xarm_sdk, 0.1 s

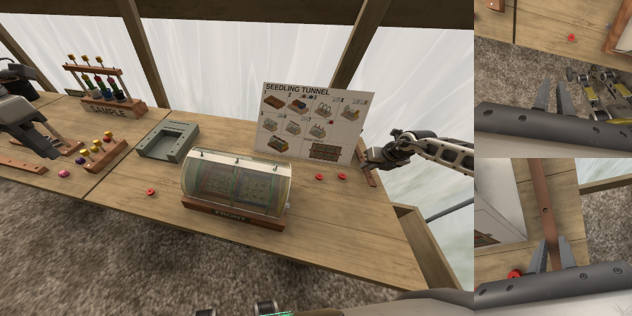R 477 -580 36, 33 -11 -94, -31 -95 0, 21. L 401 371 292, -1 -1 -100, -34 -94 1, 14. Base. Head -6 47. Camera 119 -8 532, 68 -7 -73, -10 -99 0
right.set_servo_cartesian([477.0, -580.1, 36.5, 179.9, -20.1, -18.1])
right.set_gripper_position(161)
left.set_servo_cartesian([401.1, 370.9, 292.3, 179.2, 0.1, -20.0])
left.set_gripper_position(106)
base.move(0.0, 0.0, 0.0)
head.move(-6.0, 47.0)

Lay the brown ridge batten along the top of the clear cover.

right.set_servo_cartesian([477.4, -579.3, 86.7, 180.0, -20.2, -18.1])
right.set_gripper_position(2)
left.set_servo_cartesian([401.0, 371.0, 292.3, 179.2, 0.1, -20.0])
base.move(-0.1, 0.1, 0.0)
head.move(-6.1, 47.0)
